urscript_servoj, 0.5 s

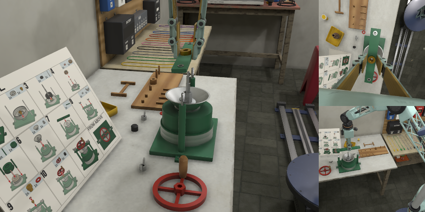R joints -42 43 86 -1 51 -48, 678 578 264, 1 0 -100, -100 0 -1, 36. Torso joints 145. Camera 560 1462 517, 19 -88 -43, -98 -21 -1
servoj([-0.7317, 0.7418, 1.5051, -0.0120, 0.8912, -0.8305])
rq_move(203)
set_torso([0.145])

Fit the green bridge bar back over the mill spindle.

servoj([-0.7422, 0.7602, 1.5138, 0.0047, 0.8670, -0.8307])
rq_move(255)
